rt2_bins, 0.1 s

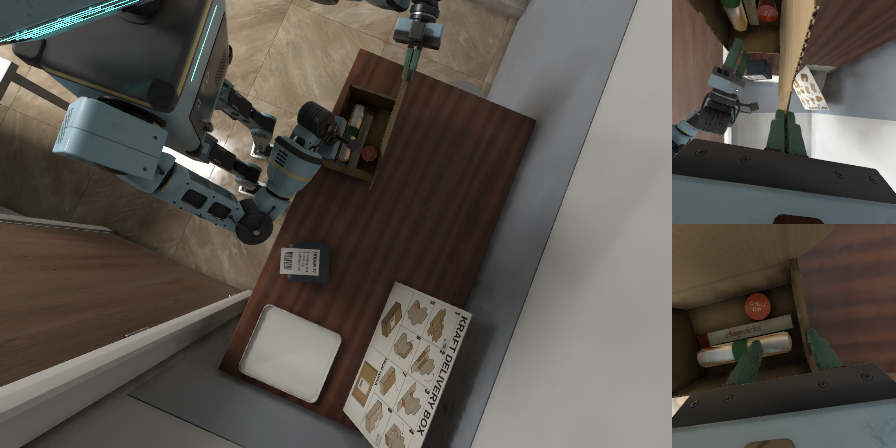R 447 -35 97, 37 -1 -93, -5 -100 -1, 62. L 555 146 271, 4 -91 -42, 98 -5 20, 2. Base. Camera 504 -337 1127, -2 9 -100, 96 28 0

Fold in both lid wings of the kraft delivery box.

0 128 128 127 128 128 128 111 125 128 127 128 106 128 252 128 128 128
